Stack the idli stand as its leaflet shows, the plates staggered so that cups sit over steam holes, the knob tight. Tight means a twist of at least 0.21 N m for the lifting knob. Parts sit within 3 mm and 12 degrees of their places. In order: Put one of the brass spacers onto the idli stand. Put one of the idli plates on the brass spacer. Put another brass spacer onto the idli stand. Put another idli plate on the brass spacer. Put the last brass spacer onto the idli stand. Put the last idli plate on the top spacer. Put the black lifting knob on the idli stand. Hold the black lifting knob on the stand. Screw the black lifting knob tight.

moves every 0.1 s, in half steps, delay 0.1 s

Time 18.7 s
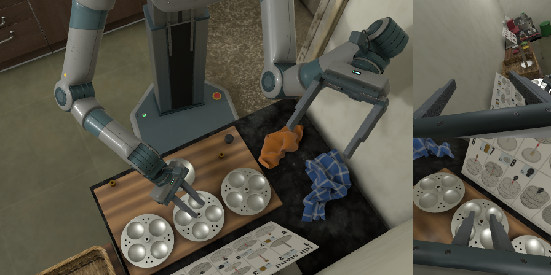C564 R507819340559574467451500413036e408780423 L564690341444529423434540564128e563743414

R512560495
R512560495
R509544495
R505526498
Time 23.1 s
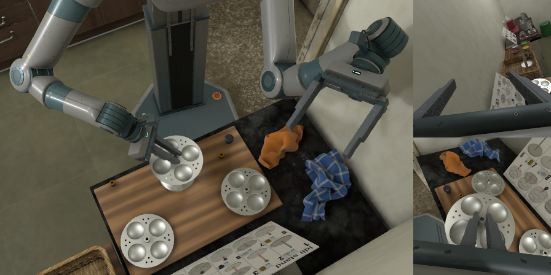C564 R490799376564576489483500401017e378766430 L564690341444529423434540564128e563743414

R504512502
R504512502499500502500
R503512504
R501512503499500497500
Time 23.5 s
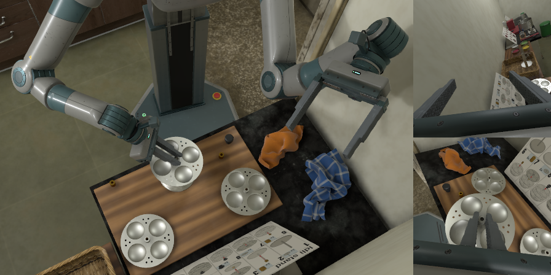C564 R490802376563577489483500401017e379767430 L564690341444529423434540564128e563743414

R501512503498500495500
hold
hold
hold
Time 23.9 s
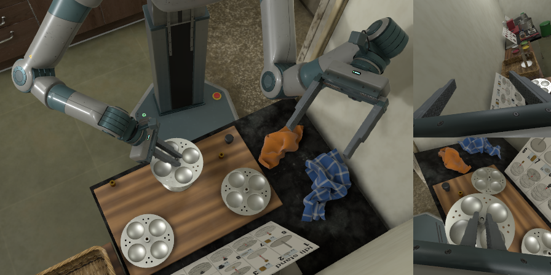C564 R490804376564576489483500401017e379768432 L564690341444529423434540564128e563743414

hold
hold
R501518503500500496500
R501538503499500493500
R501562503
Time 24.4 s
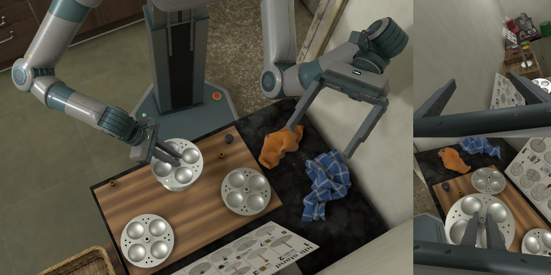C564 R490805376565575489483500401017e378768434 L564690341444529423434540564128e563743414

R501574503
R501584503
R501582503
R501570503
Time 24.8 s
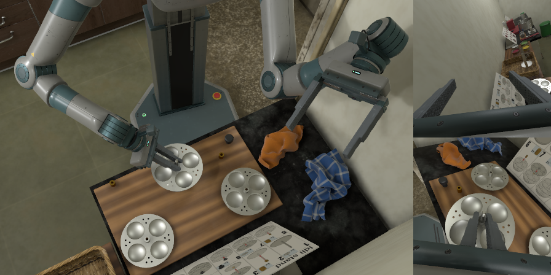C564 R490818376567573489483500401017e380771438 L564690341444529423434540564128e563742414

R501552503
R501532503
hold
hold
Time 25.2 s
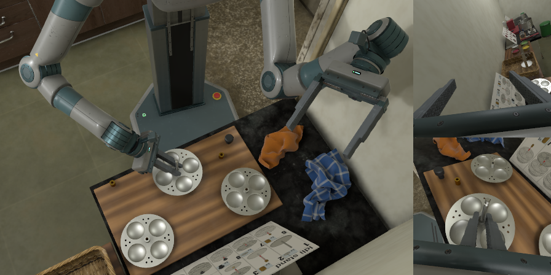C564 R491826376567573488483500401017e381773440 L564690341444529423434540564128e563742414

hold
hold
hold
R499500502500500500519
hold
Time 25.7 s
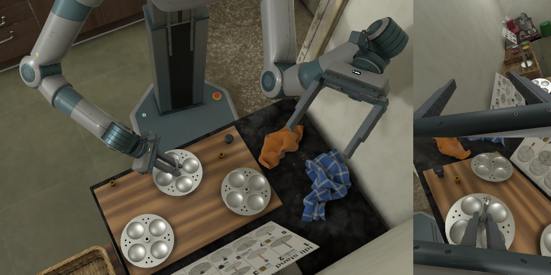C564 R490826376567573488483500401032e381773440 L564690341444529423434540564128e563743414

R501498503
hold
R504484500
R510462498
R524434496
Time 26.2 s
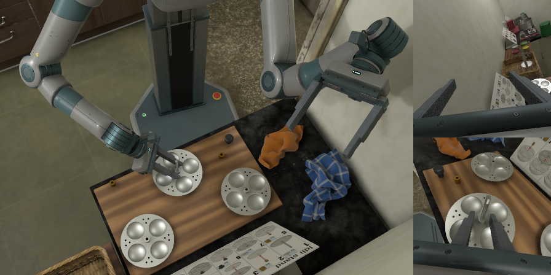C564 R490826376567573488483500401036e381773440 L564690341444529423434540564128e563743414

R544410497499496502500
R567398500
R588398507501494503500e569518436
R599416522501494503496
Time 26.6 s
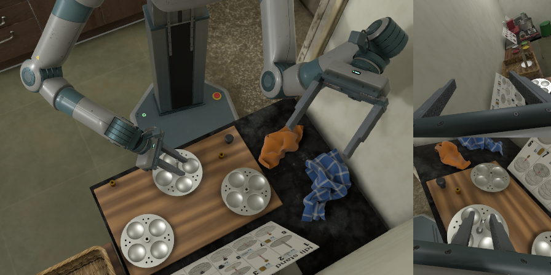C564 R497812375567574489484500401036e386773432 L564690341444529423434540564128e563743414

R606444539501494503500
R604482556499494502500
R597520570499494502500
R583554576499494502500
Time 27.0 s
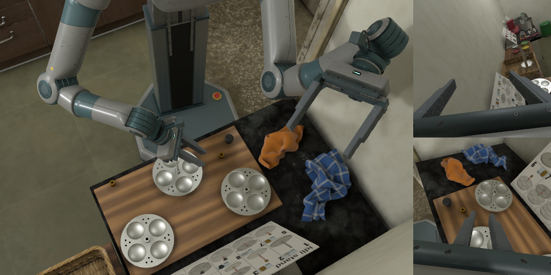C564 R514805381566575491487500401032e400779428 L564690341444529423434540564128e563743414

R565580577499494502500
R549588564500494500500
R533580545500494500500
R521560526
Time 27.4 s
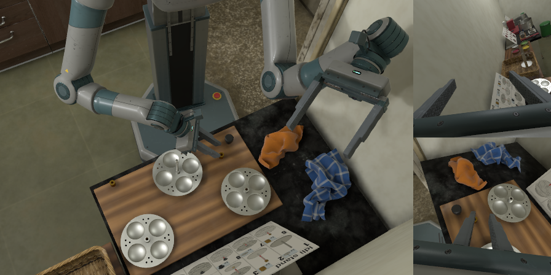C564 R524817392566575494491500400032e407785435 L564690342444529423434540564128e563743414

hold
R504514506
hold
hold
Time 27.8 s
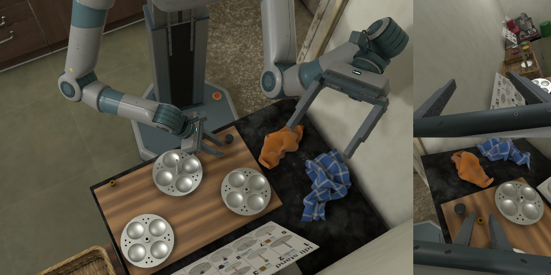C564 R526822394566575494492500400032e407786437 L564690341444529423434540564128e563743414

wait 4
R500498500
hold
hold
R506522501
R511544501
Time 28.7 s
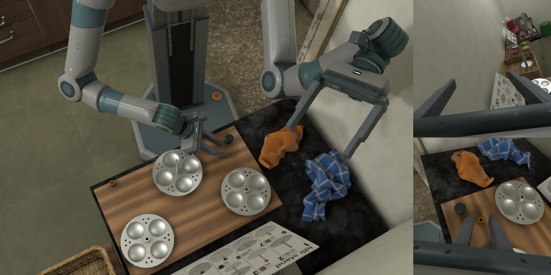C564 R526823394566575494492500400032e407786437 L564690341444529423434540564128e563743414

R515560501
R515558501
R512542499
R506524501
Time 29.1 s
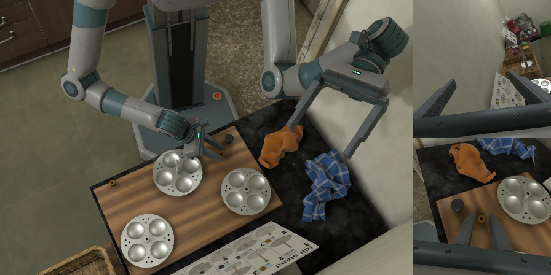C564 R528831394566575495492500400032e409787438 L564690341444529423434540564128e563743414

R502510501
hold
hold
R501500503500500500468
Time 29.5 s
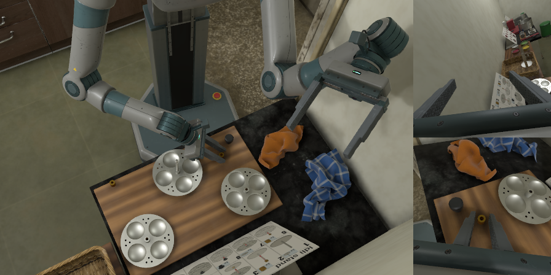C564 R528834394566575494492500400032e410787439 L564690341444529423434540564128e563743414

hold
hold
R499498502
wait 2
R496478498499502502500
R491454496499504502500
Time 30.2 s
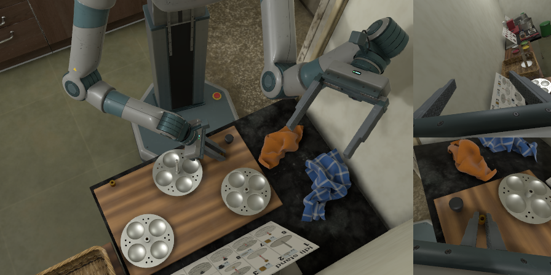C564 R528834394566575495492500400016e410787439 L564690341444529423434540564128e563743414

R475426488500510500500
R458410481500514500500
R439404474500518500500e460484496
R426404468500520500500
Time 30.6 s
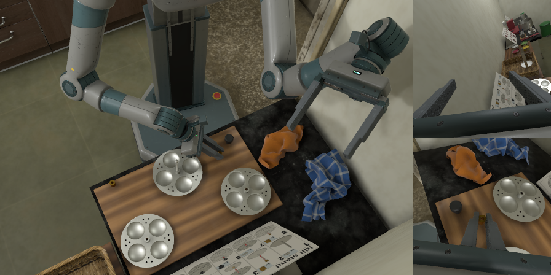C564 R524823391565576491487500401016e406785438 L564690341443529423434540564128e563743414

R417408464500522500500
R412414461500522500500
R409420459500522500500
R405426458500520500500
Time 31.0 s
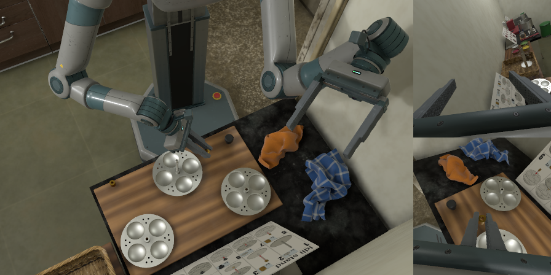C564 R513810386564576484476500403016e399782437 L564690341443529423434540564128e563743414

R405434458500520500500
R410444460500518500500
R426464468500516500500
R444484477500512500500
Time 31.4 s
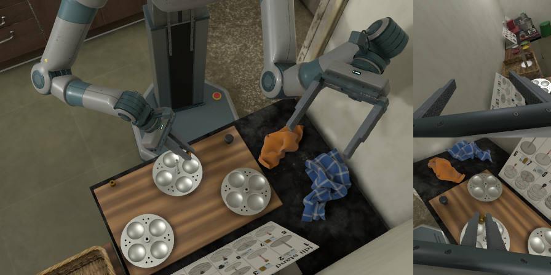C564 R498799379562575477466500406016e388776436 L564690341443529423434540564128e563743414

R468496489500508500500
R485500495
hold
hold
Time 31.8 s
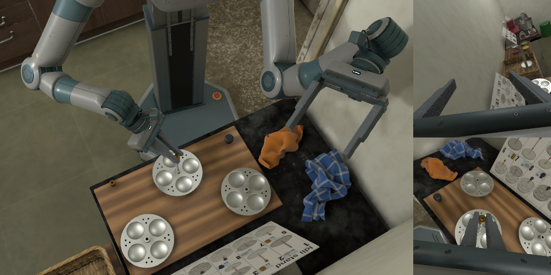C564 R490798376560575474461500408016e382773437 L564690341444529423434540564128e563743414

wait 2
R501502503501500503500
R501506503
R502510501502500505500
R502512501502500505500
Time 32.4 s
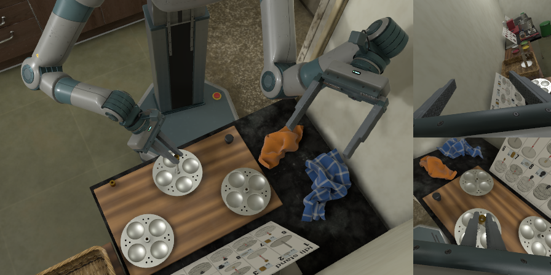C564 R490799375559576474460500408016e383773437 L564690341444529423434540564128e563743414

R504512502501500507500
R504512502502500505500
R504512502502500505500
R504514502
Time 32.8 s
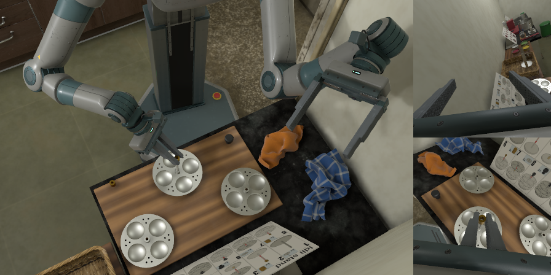C564 R490801375557578475460500408016e384774436 L564690341444529423434540564128e563743414

R502512501
R502512501
R502512501497500496500
R501512503496500494500
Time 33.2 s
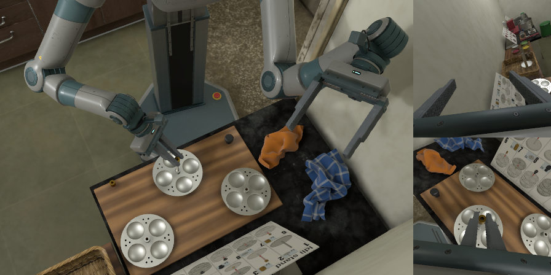C564 R490803375556579476460500408016e385774436 L564690341444529423434540564128e563743414

hold
R501504503
hold
hold
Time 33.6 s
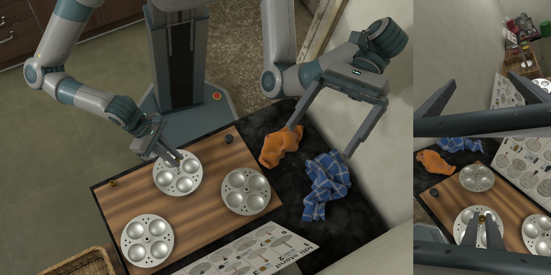C564 R491805375558577475460500408016e384774439 L564690341444529423434540564128e563743414

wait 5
R503498504
hold
hold
R501520503499500497500
R501544503498500495500
R501572503
